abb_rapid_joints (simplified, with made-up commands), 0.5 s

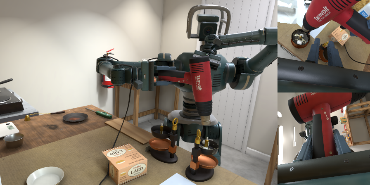R joints 99 73 -98 101 6 67 -2, 419 -191 1266, -8 100 5, 2 6 -100, 44. L joints 130 13 -89 120 -101 75 106, 373 -78 1256, 68 -32 -66, -24 -95 21, 19. Torso joints 463. Base. Camera 1201 -262 1394, -97 -7 -25, -8 100 5
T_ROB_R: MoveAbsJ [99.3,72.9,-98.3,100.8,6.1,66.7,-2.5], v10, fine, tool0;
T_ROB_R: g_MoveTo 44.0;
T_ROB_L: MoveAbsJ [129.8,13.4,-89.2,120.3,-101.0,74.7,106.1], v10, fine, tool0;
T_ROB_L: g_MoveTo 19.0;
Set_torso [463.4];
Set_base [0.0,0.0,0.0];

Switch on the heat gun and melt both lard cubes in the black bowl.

T_ROB_R: MoveAbsJ [98.1,73.3,-98.2,101.1,7.0,67.0,-4.5], v10, fine, tool0;
T_ROB_R: g_MoveTo 34.3;
T_ROB_L: MoveAbsJ [129.8,13.4,-89.2,120.4,-101.0,74.8,106.2], v10, fine, tool0;
